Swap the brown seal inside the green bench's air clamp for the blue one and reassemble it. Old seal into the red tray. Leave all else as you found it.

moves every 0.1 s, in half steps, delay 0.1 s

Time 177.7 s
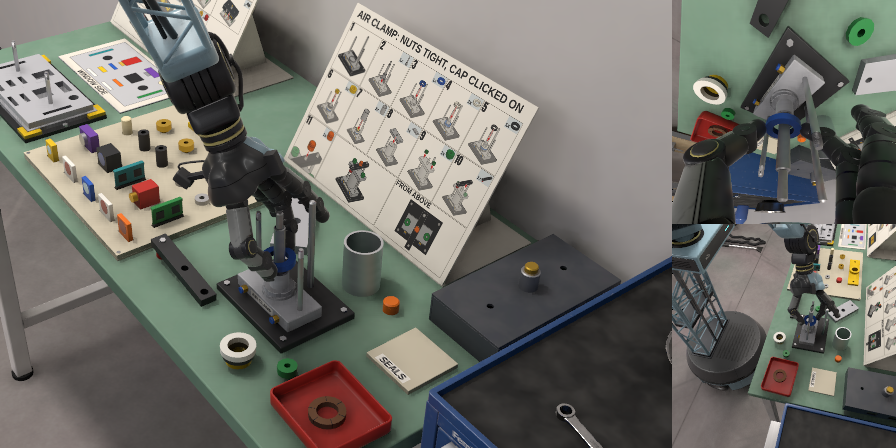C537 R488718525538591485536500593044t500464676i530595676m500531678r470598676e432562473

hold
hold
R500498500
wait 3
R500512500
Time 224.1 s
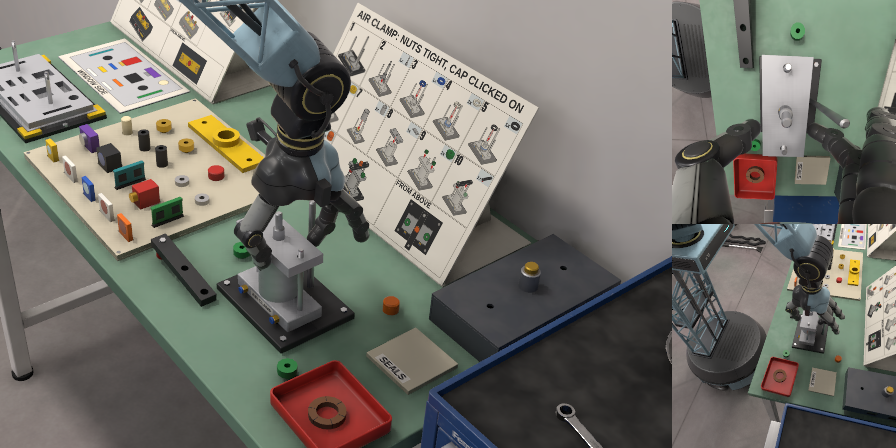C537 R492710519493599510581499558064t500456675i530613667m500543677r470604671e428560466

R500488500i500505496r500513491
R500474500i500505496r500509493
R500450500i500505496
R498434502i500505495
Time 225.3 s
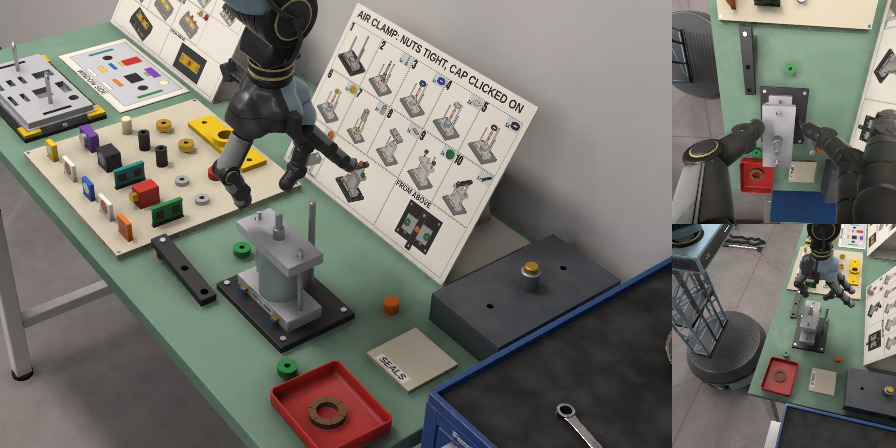C537 R483699537496600506581500559045t500464676i530619662m500533678r470622659e420552478

R466582559495498497500t500502500i500505495m500498500r500503497
R469586553495500497500t500505499i500504497m500494499r500503498
R477588541495500495500t500497501i500503497m500508503r500504496
R482584531495498497500t500498501i500505496
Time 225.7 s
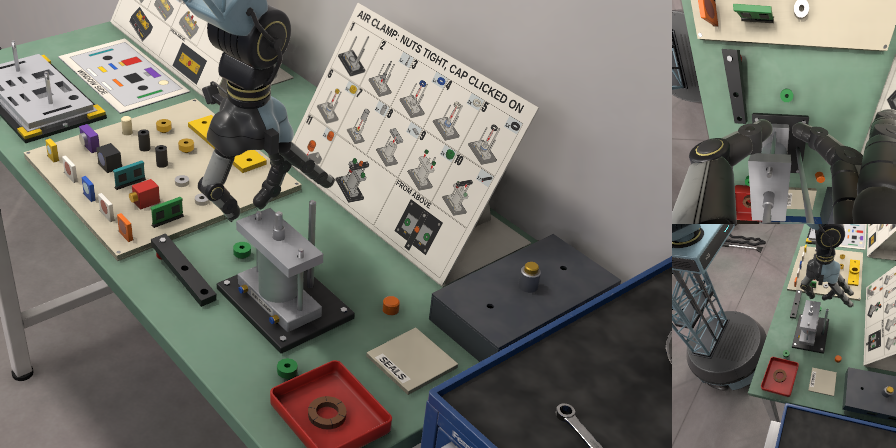C537 R476716549498600502580500559027t500472675i530620661m500522676r470622659e427558492

R488564518r500502498
R495542507500500498500e519522520
R500518500
hold
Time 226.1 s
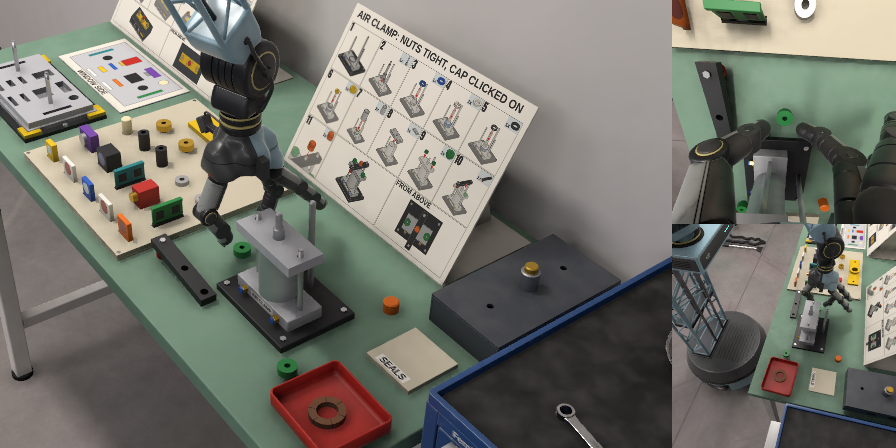C537 R473729554499600500580501560033t500470676i530624657m500527678r470625657e433565502

hold
hold
R500508500
R500516500
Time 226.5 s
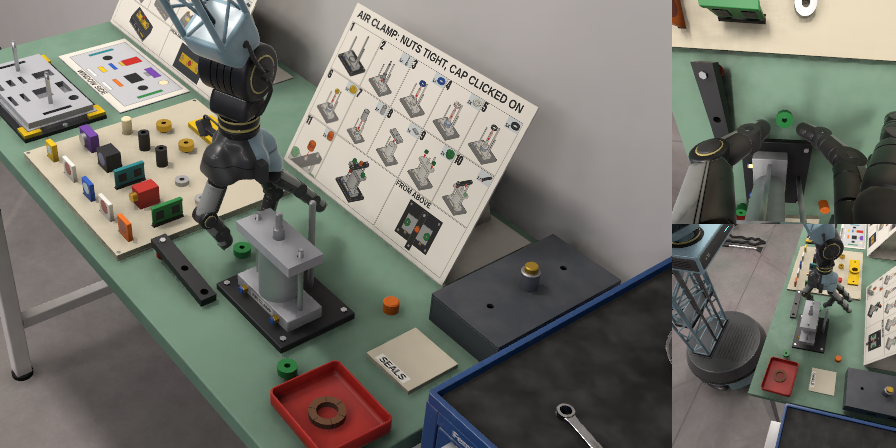C537 R473730554500600500580500560033t500470676i530625657m500527678r470625657e433566502

R500526502
R502530500
R500528500
R500520500t500502500m500499500
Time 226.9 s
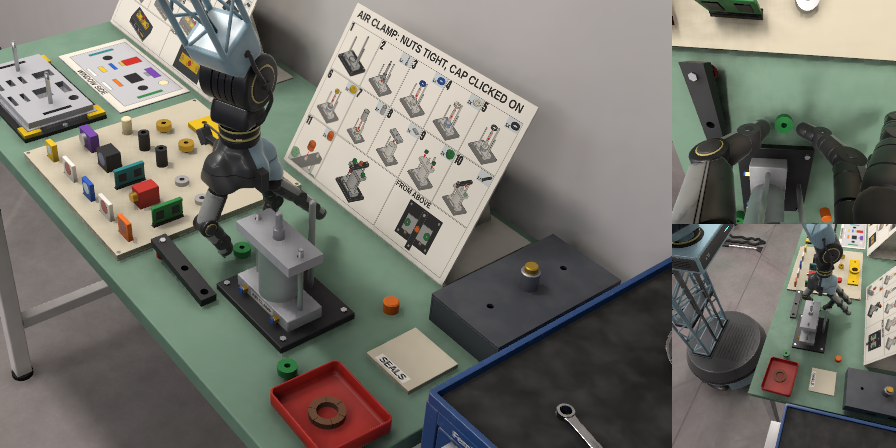C537 R474735554500600500580500560033t500470676i530625657m500527678r470625657e436569504

Rt500505500m500496500
R500502500
Rt500505500m500496500
Rt500505500m500496500
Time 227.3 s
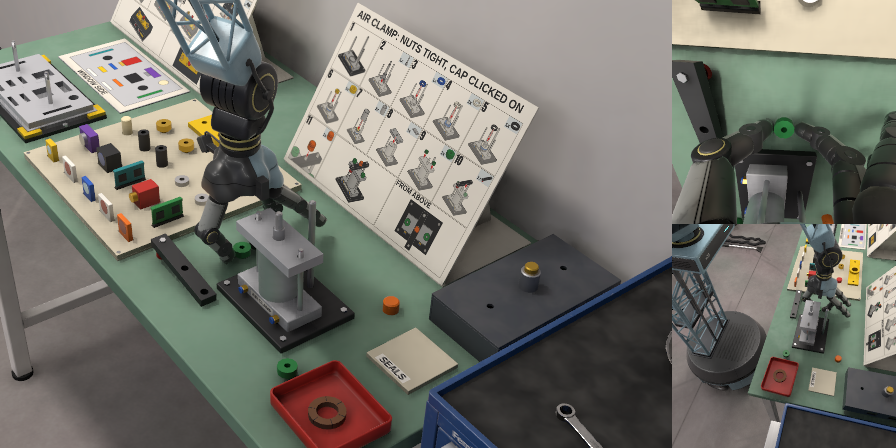C537 R474737554500600500580500560027t500473676i530625657m500524678r470625657e437570505

Rt500502499m500498499r500499501
Rt500505498i500496503m500491497r500495504
Rt500509496i500493506m500485494r500493506
R500498500t500510496i500493506m500483494r500493506
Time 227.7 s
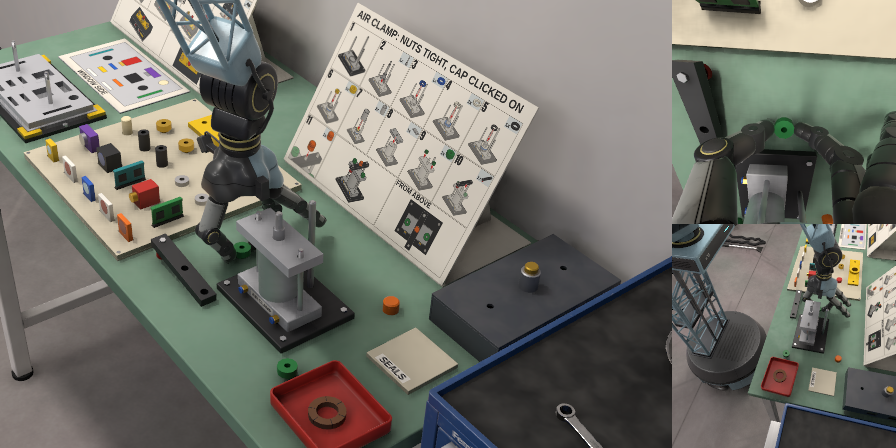C537 R473737554500600500580500560024t500475675i530624658m500522678r470624658e437570505

R500484500t500510497i500492506r500492506
R500466500500496500500i500492506r500492506
R500440498500482500500i500492506r500492506
R499418496500462500500i500492505r500492505
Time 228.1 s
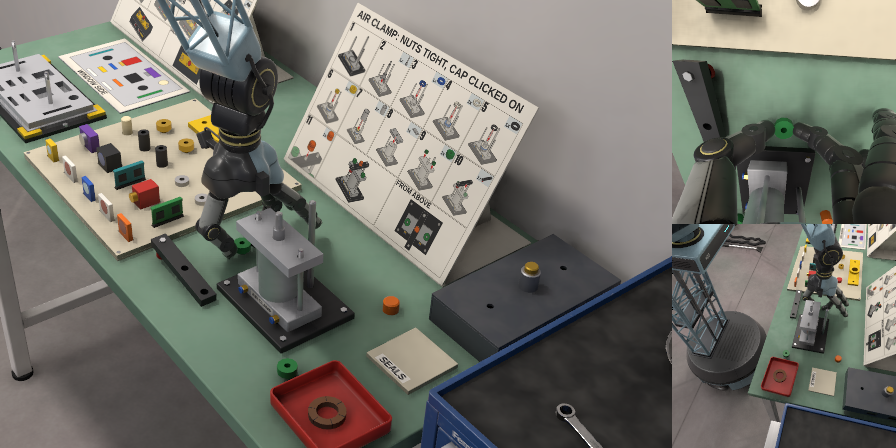C537 R474734554500600500579500561022t500476675i530614665m500521677r470614665e435568504

R503404492500440500500t500510497i500492505r500492505
R506398487500426500500i500493504r500492505
R509400477500420500500i500492504r500492505e474468413
R514404468500418502500
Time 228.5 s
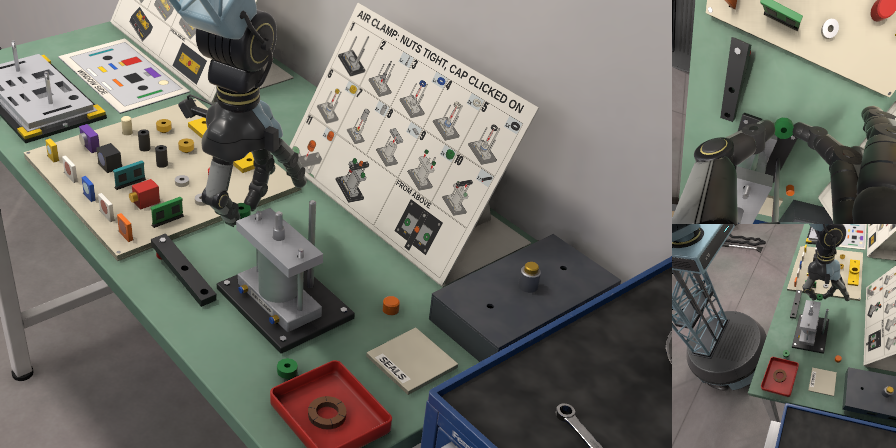C537 R474716553501600500551500586022t500476675i530605671m500521677r470605671e428559492

R520418453498420502500i500494503
R524434440498424502500i500494503
R525464434500438502500
R524494438500460500500
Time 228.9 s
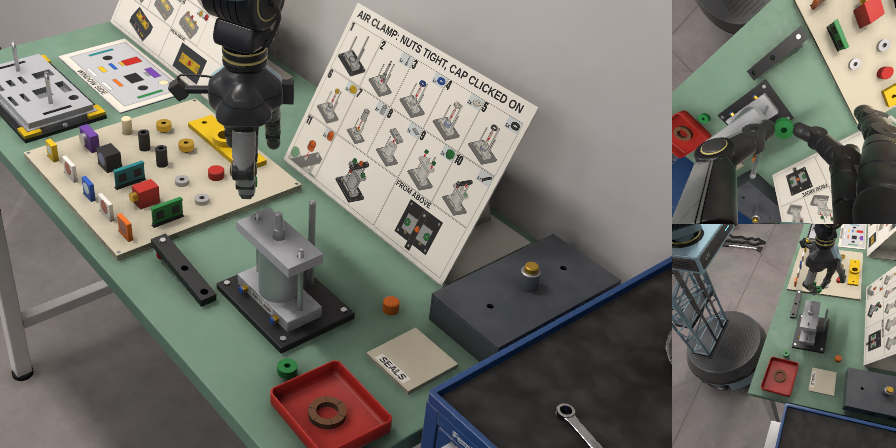C537 R477698544500600500496500600022t500476675i530597675m500521677r470599675e423554474

R517514459500482500500
R506514485
R502508498
R500504500498500500500
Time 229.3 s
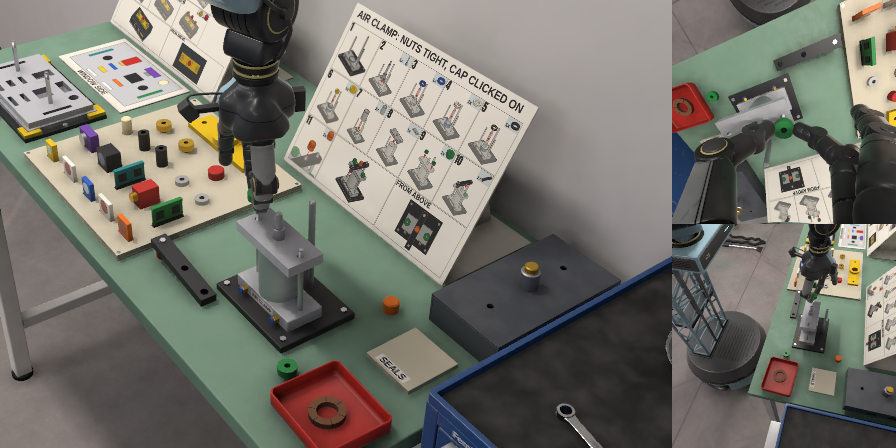C537 R481699535500600500477500597022t500476675i530595677m500521677r470599675e423555467

hold
hold
R500500498
R500510498
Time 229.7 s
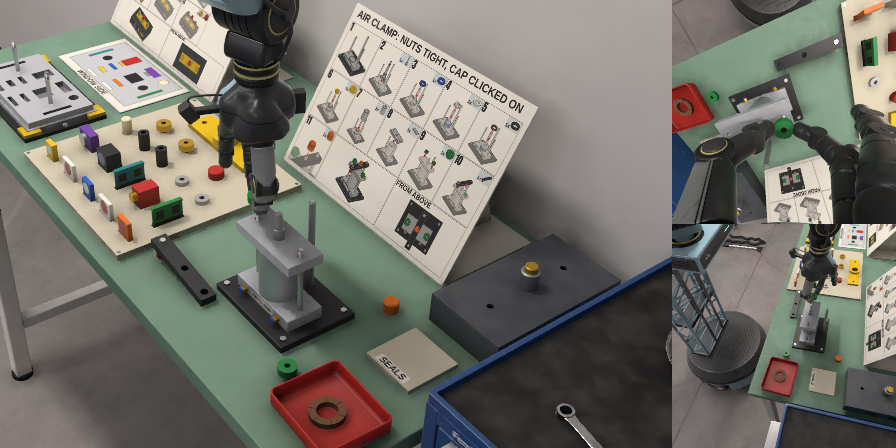C537 R481699535500600500477500597022t500476675i530595677m500521677r470599675e424556467

R500518500
R500522500
R500518500
R500514500
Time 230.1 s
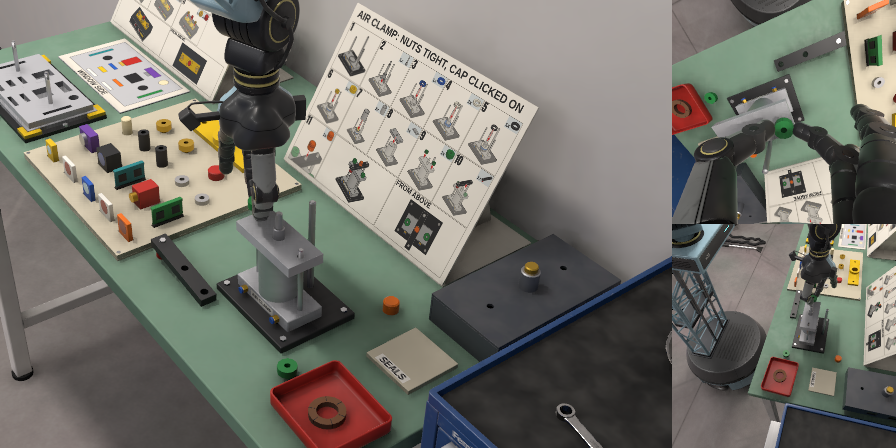C537 R481702535500600500477500597022t500476675i530595677m500521677r470599675e425557468

R500512500500506500500
R500512500500540500500e500500512
R500510500500578500500
R500502500500598500500
